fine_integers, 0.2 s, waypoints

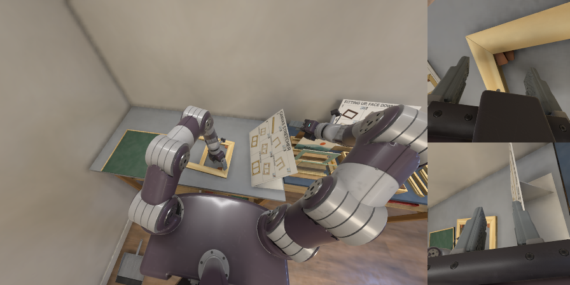R 525 -316 347, 69 39 -62, 4 -87 -50, 40. L 402 31 57, -21 -28 -94, 56 75 -35, 84. Base. Camera 14 10 879, 55 9 -83, 15 -99 0
52485,-31634,34741,-24426,2104,-9849,3977,40249,3089,5653,-9321,-28305,5088,8353,0,0,0

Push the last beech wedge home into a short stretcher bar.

52471,-31663,34737,-24426,2110,-9850,3977,39941,1891,5624,-5298,-30231,3607,8353,-4,-3,-1
